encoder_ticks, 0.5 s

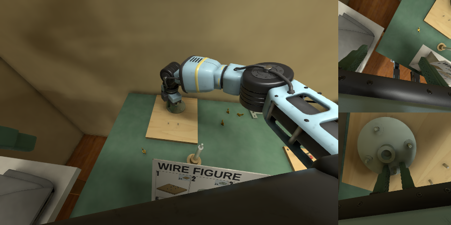R joints 113 11 -106 56 -85 72 -65, 627 -96 25, 0 0 -100, -94 -35 0, 22. L joints 136 51 -52 139 122 -114 95, 303 222 381, 25 1 -97, 0 -100 -1, 110. Torso joints 371. Base. Head -10 52. Camera 201 -13 533, 61 -11 -79, -17 -98 0
3336,2168,845,2681,1077,2873,1305,22,3592,2634,1452,3631,3436,754,3126,110,371,0,0,2048,1935,2639

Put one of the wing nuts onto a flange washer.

3365,2198,853,2727,1082,2894,1302,22,3593,2633,1451,3631,3436,754,3127,110,371,0,0,2048,1935,2639
